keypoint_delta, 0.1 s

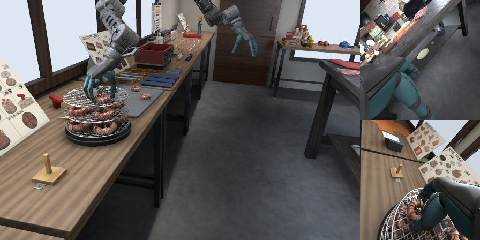R -261 333 904, 0 100 1, -83 0 -56, 55, tips 15 11 125, 23 81 126, 7 81 126, -11 43 56. L 368 266 1522, 0 100 0, -86 0 52, 96, tips 15 12 123, 21 -106 124, 4 -106 125, -13 -107 122. Base. Camera 1368, 2 42 91, 100 -5 0

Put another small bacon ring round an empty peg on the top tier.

R500482501512499508489499493t500493500i500507500m500507500r501497507 L500500500 B500500500
